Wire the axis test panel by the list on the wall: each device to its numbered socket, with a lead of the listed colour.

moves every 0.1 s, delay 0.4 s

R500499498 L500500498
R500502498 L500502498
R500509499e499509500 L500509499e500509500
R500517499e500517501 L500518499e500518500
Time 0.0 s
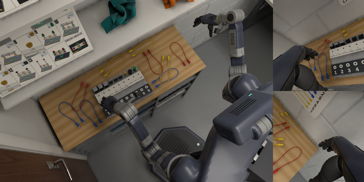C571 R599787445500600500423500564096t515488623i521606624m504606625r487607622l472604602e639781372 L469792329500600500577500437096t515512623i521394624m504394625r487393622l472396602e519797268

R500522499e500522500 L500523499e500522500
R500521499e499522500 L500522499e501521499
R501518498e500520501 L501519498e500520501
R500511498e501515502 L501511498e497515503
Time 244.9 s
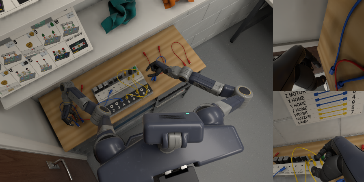C571 R517808385427565480473499596012t515528624i515566626m506543574r490541566l479539560e632770334 L401849317553565446572500570012t515472624i515434626m506457574r490459566l479461560e451794315

L501514498
L501511498
L500508499
L500504499
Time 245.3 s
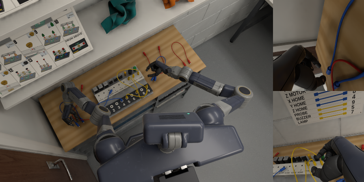C571 R517808385427565480473499596012t515528624i515566626m506543574r490541566l479539560e632770334 L401853318553565445572500569012t515472624i515434626m506457574r490459566l479461560e450794315

hold
hold
Lt501500500
hold
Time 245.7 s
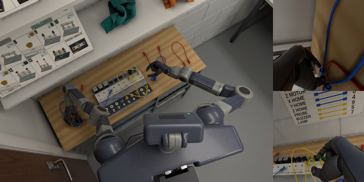C571 R517808385427565480473499596012t515528624i515566626m506543574r490541566l479539560e632770334 L401858317552566446572500569011t515472624i515434626m506457574r490459566l479461560e448793315

Lt501495500i501506500
hold
Li501507500
Lt500495500i501508499
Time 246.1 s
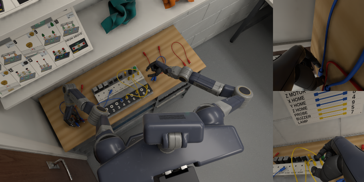C571 R517808385427565480473499596012t515528624i515566626m506543574r490541566l479539560e632770334 L401858317552566446572500569011t514472624i515434626m506457574r490459566l479461560e447793315

L501501499i501508499
Lt500496500i501508499
Lt501495498i502509497
L501501499t502487496i503516495m500500498r500500498l501499498
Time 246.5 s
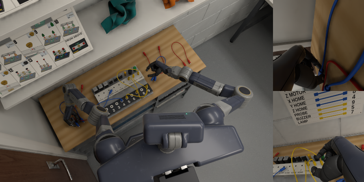C571 R517808385427565480473499596012t515528624i515566626m506543574r490541566l479539560e632770334 L401858317552566446572500569006t515468624i515438626m506457574r490459566l479461560e447793315

Lt502481493i504522491m501500497r500500497
Li504521492l501500497
Lm500500497r500500497l501500497
Lm500500497r500500497
